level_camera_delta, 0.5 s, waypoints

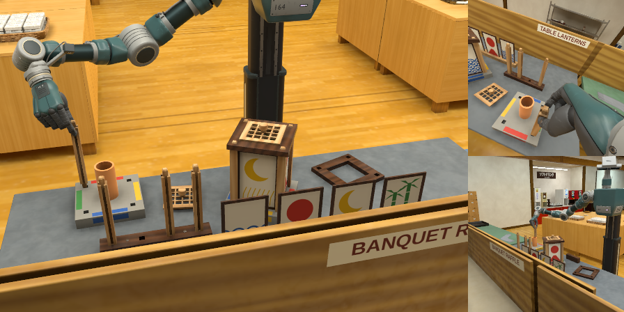R -422 588 1121, 37 93 5, 24 -5 -97, 5, tips 16 33 124, 16 61 125, 7 45 62, -10 43 55, -22 42 51. Base. Camera 800, 0 51 86, 100 0 0

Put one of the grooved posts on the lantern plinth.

R500517500500500500495t503527489i505473488m500499501r500499501l500500500 B500499500
